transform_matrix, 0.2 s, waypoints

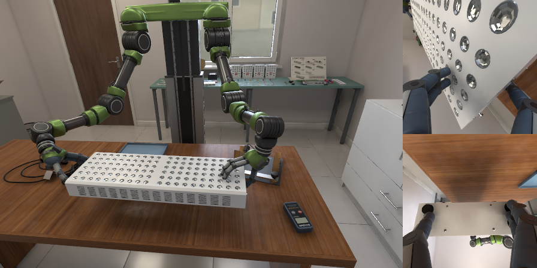R 681 -325 182, 1 78 -63, -100 -2 -4, 126, tips 0 -75 145, 12 74 146, -12 74 147. L 716 290 189, 24 -72 -65, -20 61 -76, 94, tips 0 69 143, 12 -42 148, -12 -43 148. Base. Camera 1362 245 704, -89 -9 -45, -8 100 -3
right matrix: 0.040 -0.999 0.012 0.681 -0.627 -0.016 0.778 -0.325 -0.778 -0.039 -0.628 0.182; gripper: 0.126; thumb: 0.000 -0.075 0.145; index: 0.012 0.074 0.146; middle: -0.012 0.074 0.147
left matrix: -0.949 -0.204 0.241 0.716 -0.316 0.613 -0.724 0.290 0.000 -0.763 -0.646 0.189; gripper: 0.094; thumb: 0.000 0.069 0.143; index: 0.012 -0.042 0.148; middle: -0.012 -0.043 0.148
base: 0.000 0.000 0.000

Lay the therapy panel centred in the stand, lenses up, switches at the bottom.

right matrix: 0.062 -0.998 0.017 0.681 -0.612 -0.025 0.790 -0.315 -0.788 -0.060 -0.613 0.194; thumb: 0.000 -0.076 0.144; middle: -0.012 0.071 0.147
left matrix: -0.949 -0.209 0.234 0.716 -0.314 0.635 -0.706 0.282 -0.001 -0.744 -0.668 0.200; gripper: 0.079; thumb: 0.000 0.029 0.145; index: 0.012 -0.036 0.148; middle: -0.012 -0.036 0.148
base: -0.027 0.048 -0.023
